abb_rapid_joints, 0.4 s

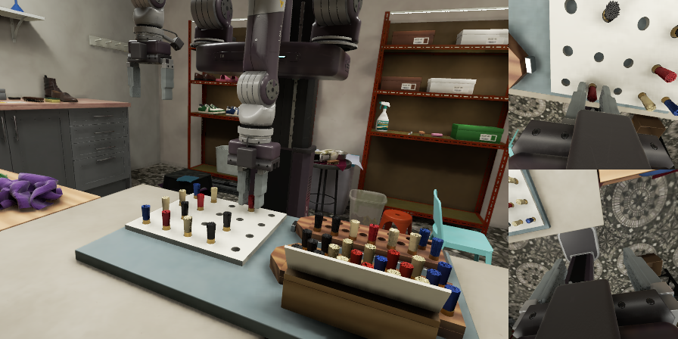R joints 3 23 22 130 0 5 -2, 317 -202 248, 0 0 -100, 0 -100 0, 94. L joints -12 50 51 75 -4 4 16, 381 124 52, 1 0 -100, 1 -100 0, 25. Torso joints 901. Base. Camera 915 362 270, -88 -39 -25, -42 91 6
T_ROB_R: MoveAbsJ [2.8,23.1,21.6,130.4,-0.3,4.9,-2.5], vmax, fine, tool0;
T_ROB_R: g_MoveTo 94.0;
T_ROB_L: MoveAbsJ [-11.6,49.9,50.9,75.0,-3.6,3.8,15.8], vmax, fine, tool0;
T_ROB_L: g_MoveTo 25.0;
Set_torso [901.4];
Set_base [0.0,0.0,0.0];

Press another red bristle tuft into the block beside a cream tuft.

T_ROB_L: MoveAbsJ [-11.6,48.8,51.0,75.9,-3.6,4.0,15.8], vmax, fine, tool0;
T_ROB_L: g_MoveTo 0.0;
Set_base [0.0,0.1,0.0];
